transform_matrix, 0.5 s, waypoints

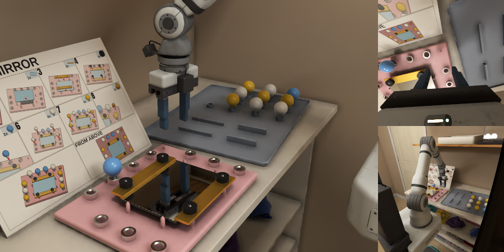R 570 174 110, 2 0 -100, -13 -99 0, 54. Base. Camera 59 841 475, 52 -74 -41, -82 -58 0
matrix: 0.992 -0.125 0.017 0.570 -0.125 -0.992 -0.001 0.174 0.017 -0.001 -1.000 0.110; gripper: 0.054
base: 0.000 0.000 0.000

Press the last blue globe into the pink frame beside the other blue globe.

matrix: 0.993 -0.116 0.009 0.534 -0.116 -0.993 -0.006 -0.023 0.010 0.005 -1.000 0.110
